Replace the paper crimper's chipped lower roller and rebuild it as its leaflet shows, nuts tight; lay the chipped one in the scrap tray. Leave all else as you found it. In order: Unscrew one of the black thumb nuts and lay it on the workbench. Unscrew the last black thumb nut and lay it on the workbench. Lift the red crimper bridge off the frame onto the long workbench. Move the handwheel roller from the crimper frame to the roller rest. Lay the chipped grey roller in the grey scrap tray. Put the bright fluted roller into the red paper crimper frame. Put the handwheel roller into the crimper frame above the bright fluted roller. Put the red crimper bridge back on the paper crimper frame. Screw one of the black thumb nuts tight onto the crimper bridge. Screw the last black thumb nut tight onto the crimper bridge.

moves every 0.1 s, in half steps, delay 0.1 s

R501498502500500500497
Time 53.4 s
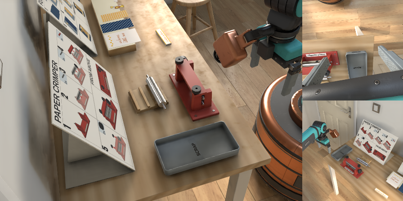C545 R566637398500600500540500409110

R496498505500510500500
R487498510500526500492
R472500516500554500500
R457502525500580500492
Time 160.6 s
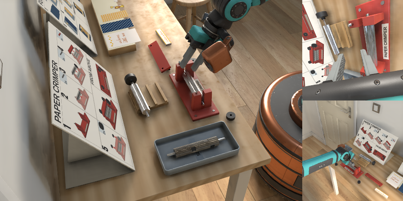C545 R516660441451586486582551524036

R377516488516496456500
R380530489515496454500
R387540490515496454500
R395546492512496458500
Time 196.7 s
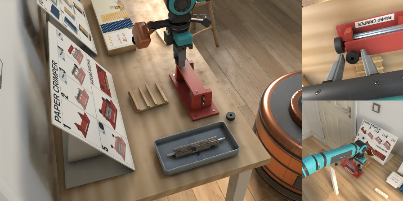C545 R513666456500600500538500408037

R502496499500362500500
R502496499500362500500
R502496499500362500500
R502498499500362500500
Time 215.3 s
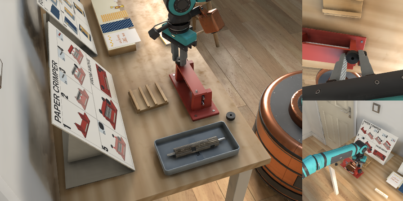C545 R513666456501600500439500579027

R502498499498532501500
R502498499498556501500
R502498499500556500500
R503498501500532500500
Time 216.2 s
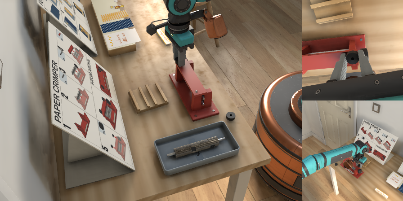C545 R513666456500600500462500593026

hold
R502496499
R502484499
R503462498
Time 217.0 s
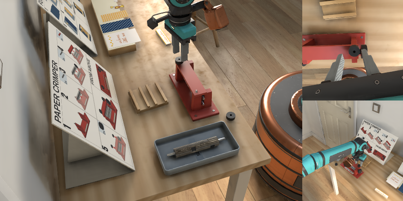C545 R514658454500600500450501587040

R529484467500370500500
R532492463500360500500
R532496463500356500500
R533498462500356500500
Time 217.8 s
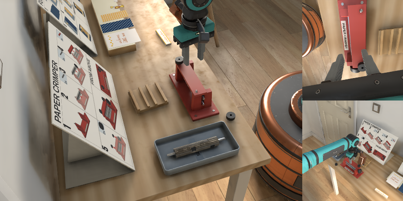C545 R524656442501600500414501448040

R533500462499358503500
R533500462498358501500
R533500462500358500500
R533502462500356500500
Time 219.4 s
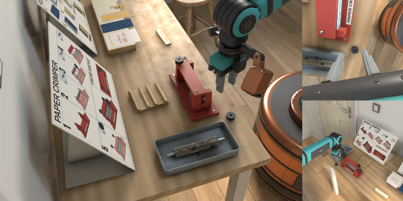C545 R544661416500600500572500569040

R523532472500376500500
R524554474500410500500
R520566479499450498500
R514564487499478498500
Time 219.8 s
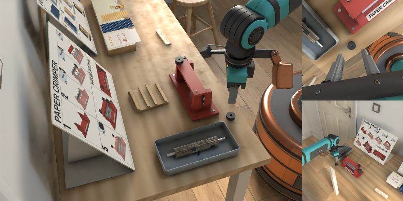C545 R548667411499600500512500599040

R506546494
R503524501
R501508502
hold
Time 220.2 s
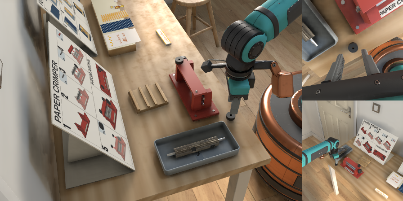C545 R549675410500600500506500600040

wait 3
R501498502
hold
hold
R501518502
R501538502
R499552503
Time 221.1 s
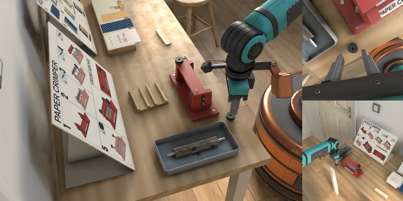C545 R549676410500600499507501600040

R501550502
R501542502
R503536501
R501524502
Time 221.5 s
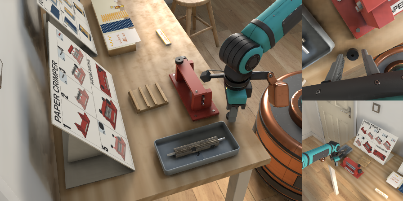C545 R549685410500600499507500600040

hold
hold
hold
R503498501500500500476
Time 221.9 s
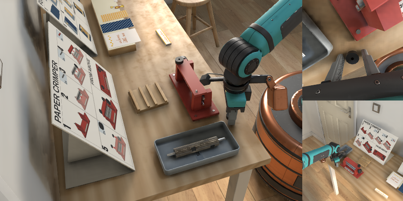C545 R549688411500600499507501600040

hold
hold
hold
R500488500
R500474500
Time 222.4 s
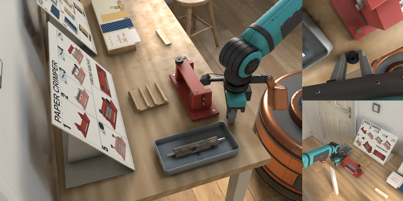C545 R549688410500600499507500600026

R501460502
R501456502
R501464502
R501478502
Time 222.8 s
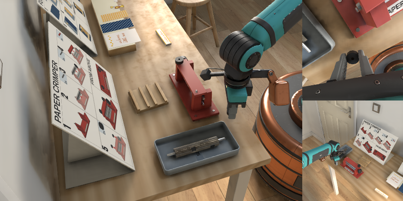C545 R549682411500600499507501600026

hold
hold
hold
R498476501
R497452502
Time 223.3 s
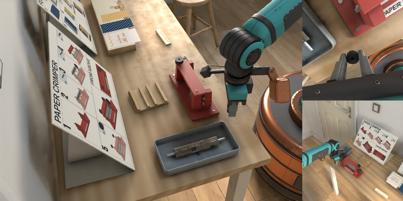C545 R549680411500600500507500600026

R490420506
R482400508
R461396516
R440406524
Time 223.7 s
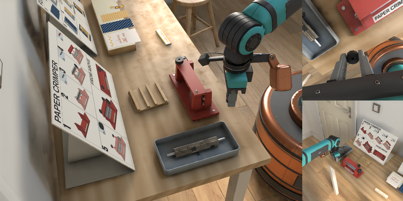C545 R547667411500600499506501600026

R415436533
R401466537
R402494539
R415514533
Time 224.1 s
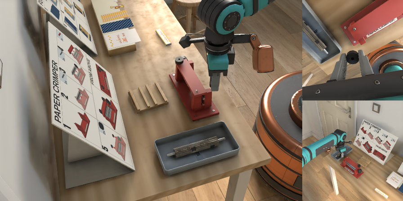C545 R533657416501600499506501600026

R444528523
R470534513
R491526505501500502500
R498514501
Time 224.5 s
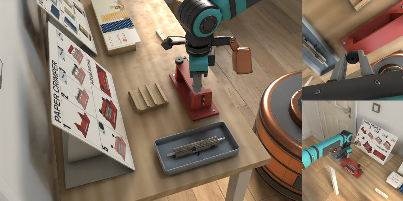C545 R523662420501600499507501600026

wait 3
R503496501
hold
hold
R503496501
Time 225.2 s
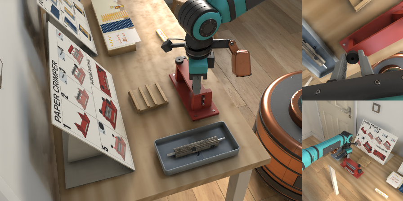C545 R523663420500600500507500600026

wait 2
R503502501
R503506501
R503510501
R503512501
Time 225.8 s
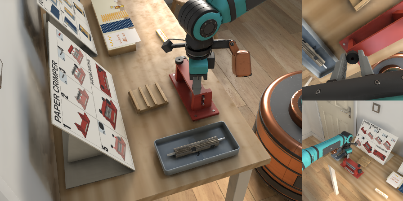C545 R523664420500600500507500600026

hold
R501504502500508500500
R501500502500544500500
R501498502500588500500
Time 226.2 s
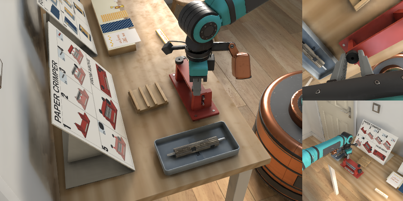C545 R523665420500600500509500600026

R500498500500622500500
R500498500500634500500
R501498502500636500500
R501498502501636502500
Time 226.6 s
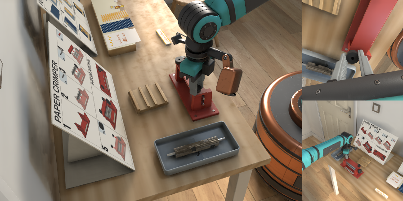C545 R523665420500600500569500572025

R501498502501638502500
R501498502501638502500
R501498502500638500500
R501498502500638500500
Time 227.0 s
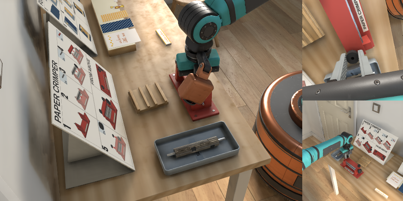C545 R523665420500600500600500499025

R503498501500638500500
R503498501500638500500
R503498501500636500500
R503498501500636500500
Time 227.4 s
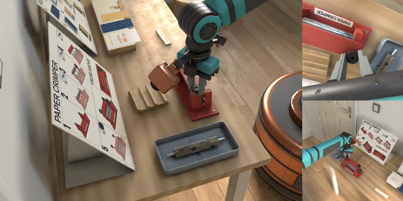C545 R523665420500600500568500427025

R503500501500636500500
R503498501500638500500
R503498501500638500500
R503498501500638500500
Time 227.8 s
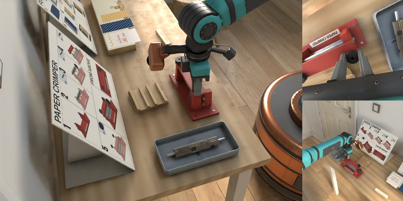C545 R523665420500600500495500400025

R503498501500638500500
R503498501500638500500
R503498501499638498500
R503498501499636498500
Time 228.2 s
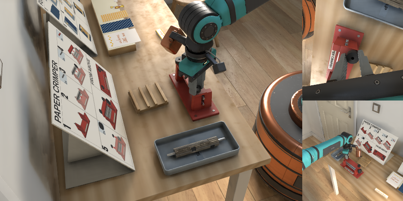C545 R523665420500600500424500435025

R503498501500636500500
R503498501500636500500
R503498501500638500500
R503498501498638501500
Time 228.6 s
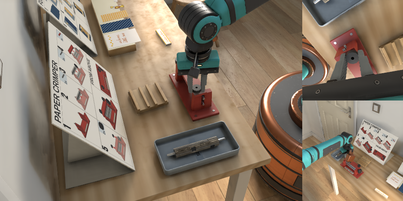C545 R523665420500600500400500510025

R503498501498610501500
R503498501498566501500
hold
hold
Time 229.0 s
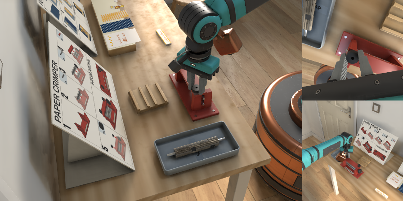C545 R523665420500600500423500563025

R503498501500500500500
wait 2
R503498501500498500515
R503498501500498500512
hold
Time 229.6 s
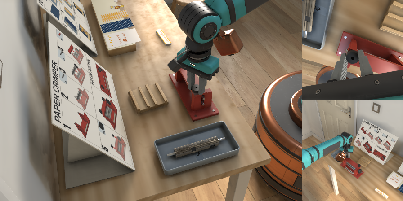C545 R523665420500600500423500564036

hold
R500498500500490500500
R500498500500452500500
R500498500500408500500
R503498501500376500500
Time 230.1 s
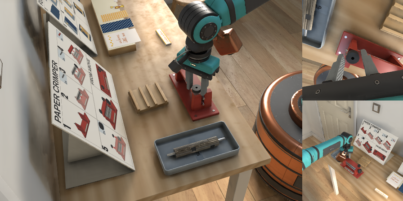C545 R523665420500600500419500558037

R503498501500364500500
R503498501500362500500
R503498501500362500500
R503496501500362500500
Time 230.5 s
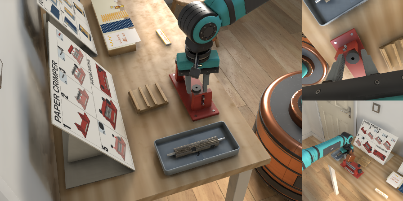C545 R523665420501600500401501487037

R503496501498364501500
R501496502498364501500
R501498502498364501500
R501498502501362502500
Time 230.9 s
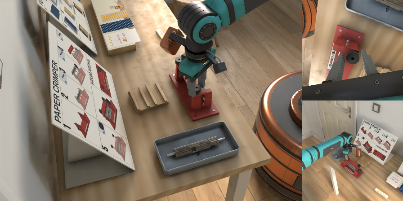C545 R523665420501600500441500419037

R503498501501362502500
R503498501498362501500
R503498501498362501500
R501498502498362501500
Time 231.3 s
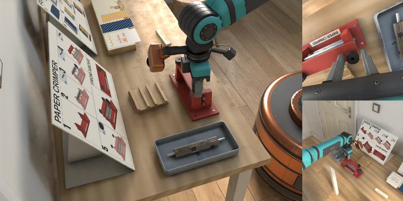C545 R523665420500600501518501402037

R500496500500364500500
R500496500500364500500
R500496500500364500500
R503498501500362500500
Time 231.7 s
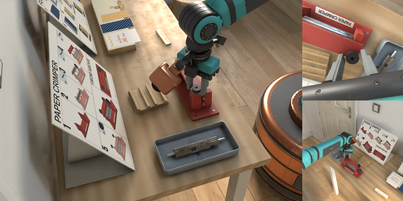C545 R523665420500600501583500445037

R503498501500362500500
R501498502500362500500
R501498502499364498500
R501496502499364498500
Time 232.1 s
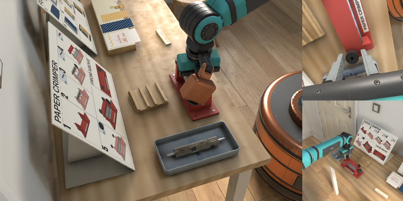C545 R523665420499600500597501523037

R502496499500364500500
R500498500500362500500
R502498499500364500500
R501498502502394499500
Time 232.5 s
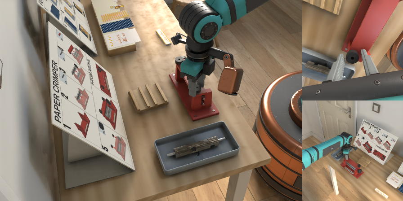C545 R523665420499600500551501586037

R503498501502438499479
hold
hold
hold
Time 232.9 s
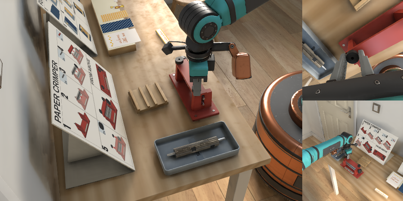C545 R523665420500600500506500600026

R501498502500502500500
R501498502500534500500
R501498502500576500500
R501498502500616500500
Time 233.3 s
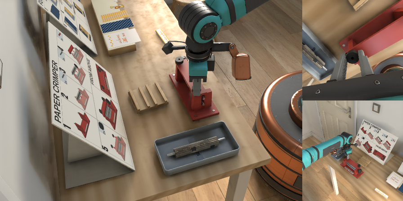C545 R523665420500600500515500599026

R501498502500632500500
R501498502500636500500
R501498502500636500500
R503498501500638500500
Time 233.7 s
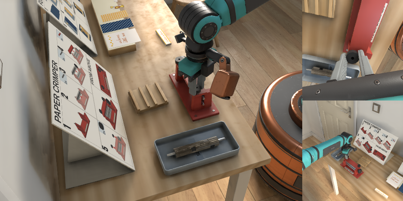C545 R523665420500600500579500562026

R503498501500638500500
R503498501500638500500
R503498501500636500500
R501498502500636500500
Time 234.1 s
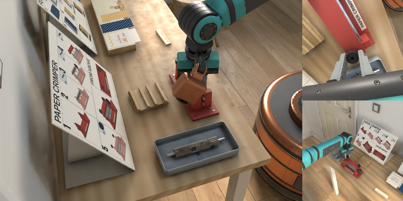C545 R523665420500600500599500485026

R503498501500638500500
R503498501500638500500
R503498501500638500500
R503498501500638500500
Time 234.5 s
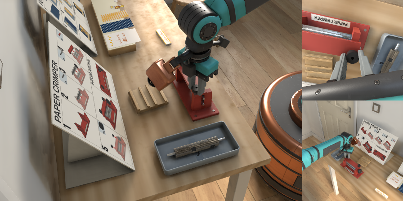C545 R523665420500600500558500418026

R503498501500638500500
R503498501500638500500
R503498501500636500500
R503498501500636500500
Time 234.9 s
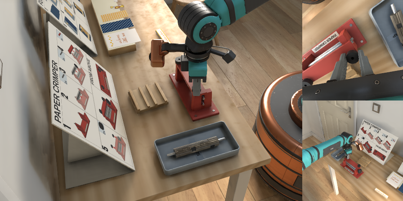C545 R523665420500600500480500402026

R503498501500636500500
R503498501500638500500
R503498501500638500500
R503498501500638500500
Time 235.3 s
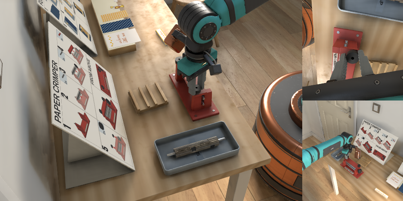C545 R523665420500600500416500446026

R503498501500638500500
R503498501500638500500
R503498501500638500500
R503498501500620500500
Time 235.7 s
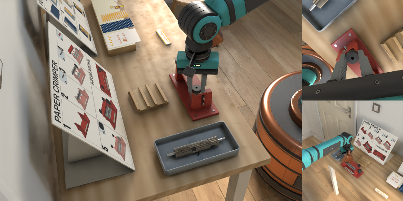C545 R523665420500600500403500524026

R503498501500578500500
R503498501500536500500
hold
hold
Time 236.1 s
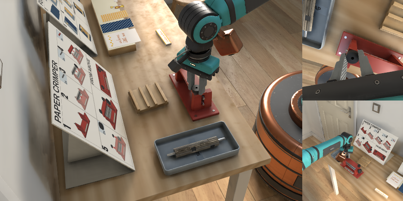C545 R523665420500600500423500564026

hold
R503498501500500500514
R503498501500500500511
hold
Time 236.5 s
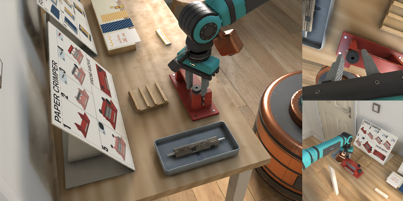C545 R523665420500600500423500564040

hold
R500498500500482500500
R500498500500440500500
R500498500500400500500
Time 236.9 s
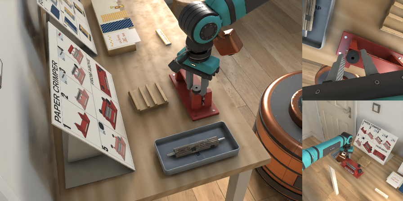C545 R523665420500600500420500560037

R503496501500372500500
R503496501500364500500
R503496501501362502500
R501498502501362502500
